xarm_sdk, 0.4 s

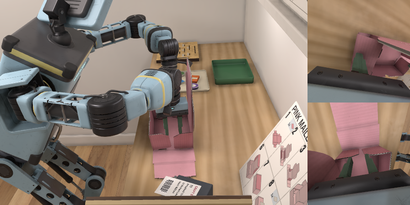R 522 -140 81, 2 0 -100, -99 -13 -2, 37. L 511 126 81, 2 -24 -97, 5 -97 24, 0. Base. Camera 577 -1160 764, -10 87 -48, 99 7 -8
right.set_servo_cartesian([522.0, -139.6, 80.8, -178.8, 0.0, -82.3])
right.set_gripper_position(286)
left.set_servo_cartesian([511.4, 126.0, 81.3, 166.1, -0.6, 3.4])
left.set_gripper_position(0)
base.move(0.0, 0.0, 0.0)

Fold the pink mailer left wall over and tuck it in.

right.set_servo_cartesian([521.6, -140.5, 71.0, -179.5, 0.0, -82.3])
right.set_gripper_position(301)
left.set_servo_cartesian([511.0, 134.0, 68.5, 143.2, -0.5, 3.6])
left.set_gripper_position(255)
base.move(0.0, -0.1, 0.0)
